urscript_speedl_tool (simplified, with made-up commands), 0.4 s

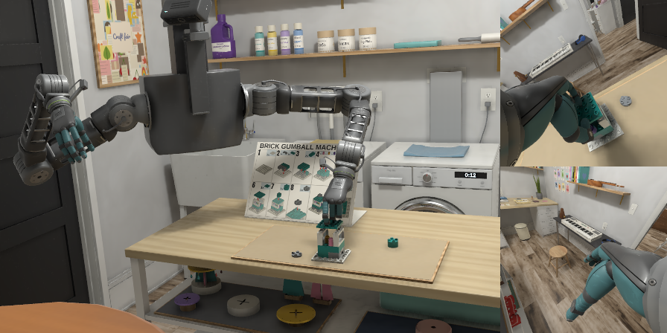R -457 252 1486, 42 91 3, 6 0 -100, 96, tips 15 -12 123, 21 106 124, 4 106 125, -13 107 122. L 203 536 1594, -8 100 1, 43 3 90, 20, tips 17 -23 106, 17 -71 108, 7 -45 63, -10 -43 56. Base. Camera 645, -1 21 98, 100 7 0

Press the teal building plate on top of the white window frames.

right: speedl(in_tool([0.000, 0.000, 0.000, 0.00, 0.00, 0.00]), a=5)
right: rq_move(0)
right: set_thumb([0.000, 0.000, 0.000])
right: set_index([0.000, 0.000, 0.000])
right: set_middle([0.000, 0.000, 0.000])
right: set_ring([0.000, 0.000, 0.000])
left: speedl(in_tool([-0.002, 0.001, 0.002, 0.00, 0.00, 0.00]), a=5)
left: rq_move(244)
left: set_thumb([0.000, 0.000, 0.000])
left: set_index([0.000, 0.000, 0.000])
left: set_middle([0.000, 0.000, 0.000])
left: set_ring([0.000, 0.000, 0.000])
set_base([0.000, 0.000, 0.000])
